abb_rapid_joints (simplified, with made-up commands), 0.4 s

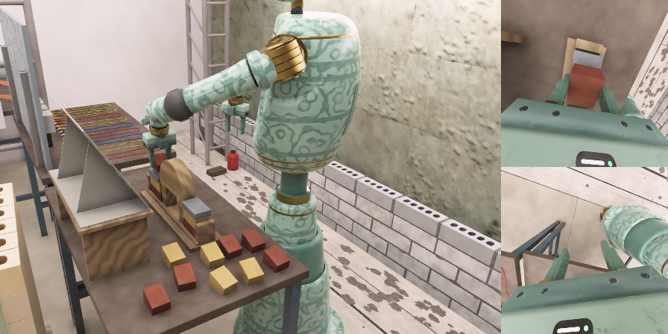R joints 45 72 -80 121 83 -81 2, 296 -332 181, -1 0 -100, -96 27 1, 59. L joints 67 11 -93 67 90 -76 36, 497 26 160, 9 -12 -99, -71 -70 1, 50. Torso joints 473. Base. Camera -108 1388 800, 17 -90 -41, -98 -20 2
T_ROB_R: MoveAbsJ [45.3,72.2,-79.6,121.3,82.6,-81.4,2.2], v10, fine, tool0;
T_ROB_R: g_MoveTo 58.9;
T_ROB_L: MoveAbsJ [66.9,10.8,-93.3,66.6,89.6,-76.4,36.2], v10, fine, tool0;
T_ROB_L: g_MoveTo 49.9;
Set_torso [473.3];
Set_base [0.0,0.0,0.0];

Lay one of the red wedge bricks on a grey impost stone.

T_ROB_L: MoveAbsJ [66.7,11.0,-93.4,66.8,89.3,-76.2,36.2], v10, fine, tool0;
T_ROB_L: g_MoveTo 43.1;
Set_base [0.0,0.1,0.0];
